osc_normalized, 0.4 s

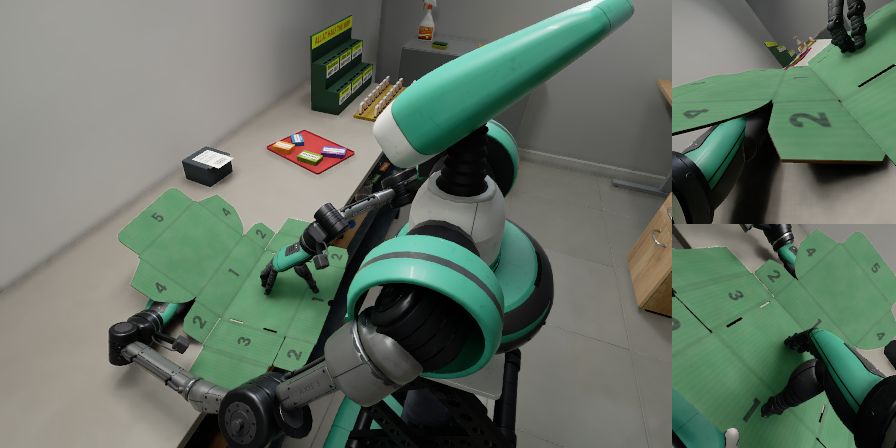R 354 -3 871, -6 1 -100, 93 37 -5, 96, tips 15 -12 123, 21 106 124, 4 106 125, -13 107 122, -28 104 102. L 574 115 820, 10 -47 -88, -17 86 -48, 30, tips 57 -104 74, 27 -144 97, 4 -153 102, -18 -145 98, -40 -121 88. Base. Camera 27 545 1594, 28 -72 -63, -92 -39 3

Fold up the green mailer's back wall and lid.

[-0.002, -0.003, -0.072, 0.000, 0.000, 0.000, -1.00, 0.000, 0.000, 0.000, 0.000, 0.000, 0.000, 0.000, 0.000, 0.000, 0.000, 0.000, 0.000, 0.000, 0.000, 0.000, -0.100, -0.021, 0.095, 0.001, -0.001, -0.104, 0.39, -0.011, -0.003, -0.001, 0.000, 0.000, 0.000, 0.000, 0.000, 0.000, 0.000, 0.000, 0.000, 0.000, 0.000, 0.000, 0.000, 0.000, 0.000]
